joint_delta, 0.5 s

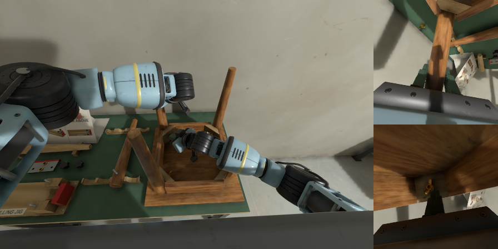R joints 64 20 -68 94 24 -42 27, 554 50 92, 58 59 -57, -71 70 0, 0. L joints 118 6 -108 77 56 -97 117, 631 104 249, 53 53 -66, -71 70 0, 37. Torso joints 444. Base. Camera 170 -3 615, 66 -3 -75, -5 -100 0

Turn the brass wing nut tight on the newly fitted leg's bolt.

R528511494450560544460500 L493499500496505507499490 B500500500
